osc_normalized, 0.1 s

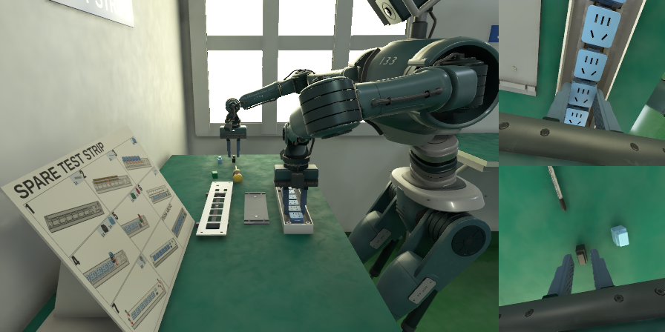R 526 -465 35, 0 0 -100, 100 4 0, 26. L 336 82 29, -1 0 -100, -100 0 1, 33. Base. Camera 453 887 402, 0 -96 -30, -100 0 0

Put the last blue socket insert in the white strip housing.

[0.000, 0.003, 0.000, 0.000, 0.000, 0.000, 1.00, 0.000, 0.000, 0.000, 0.006, 0.003, -0.001, 0.23, 0.000, 0.000, 0.000]
